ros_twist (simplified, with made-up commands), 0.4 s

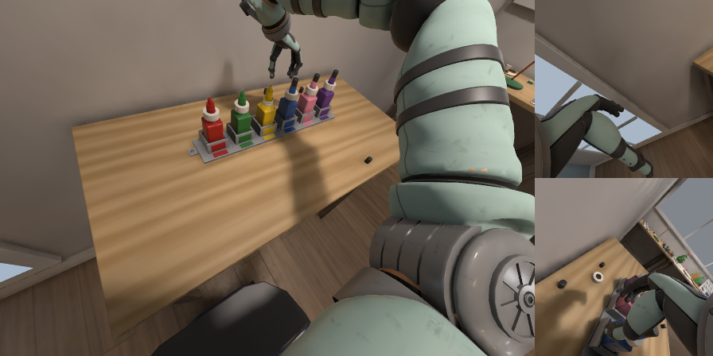R 626 -414 135, 0 0 -100, -10 -99 0, 48, tips 12 9 104, 18 69 105, 4 69 105. L 441 388 285, 0 0 -100, -95 -30 0, 81, tips 13 10 103, 18 -89 104, 3 -90 105. Base. Camera 217 -46 405, 38 -41 -83, -53 -83 17

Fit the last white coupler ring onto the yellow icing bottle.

right_twist: {linear: {x: 0.076, y: -0.186, z: -0.112}, angular: {x: 0.00, y: 0.01, z: 0.03}}
right_gripper: {position: 0.047}
right_thumb: {thumb_x: 0.000, thumb_y: 0.000, thumb_z: 0.000}
right_index: {index_x: 0.000, index_y: 0.000, index_z: 0.000}
right_middle: {middle_x: 0.000, middle_y: 0.000, middle_z: 0.000}
left_twist: {linear: {x: 0.000, y: -0.001, z: 0.000}, angular: {x: 0.00, y: 0.00, z: 0.00}}
left_gripper: {position: 0.081}
left_thumb: {thumb_x: 0.000, thumb_y: 0.000, thumb_z: 0.000}
left_index: {index_x: 0.000, index_y: 0.000, index_z: 0.000}
left_middle: {middle_x: 0.000, middle_y: 0.000, middle_z: 0.000}
cmd_vel: {linear: {x: 0.000, y: 0.000}, angular: {z: 0.000}}
